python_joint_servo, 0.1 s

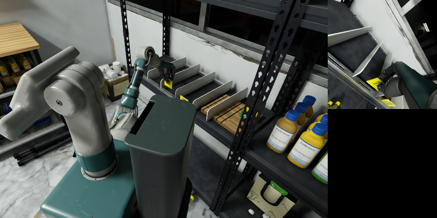R joints 41 40 67 91 -62 -97 6, 116 -726 761, -26 4 -96, -51 -86 10, 0, tips 15 39 124, 25 52 126, 6 53 125, -10 43 56, -22 42 51. Torso joints 411. Base. Camera -159 205 1360, 23 -73 -64, -95 -32 1
arm.servo_j([0.707, 0.700, 1.169, 1.589, -1.082, -1.691, 0.107])
arm.gripper.move(0.000)
arm.move_thumb(0.015, 0.039, 0.124)
arm.move_index(0.025, 0.052, 0.126)
arm.move_middle(0.006, 0.053, 0.125)
arm.move_ring(-0.010, 0.043, 0.056)
arm.move_little(-0.022, 0.042, 0.051)
torso.move(0.411)
base.move(0.000, 0.000, 0.000)

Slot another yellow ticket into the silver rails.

arm.servo_j([0.686, 0.664, 1.201, 1.583, -1.073, -1.653, 0.139])
arm.move_thumb(0.017, 0.057, 0.117)
arm.move_index(0.022, 0.043, 0.122)
arm.move_middle(0.006, 0.045, 0.122)
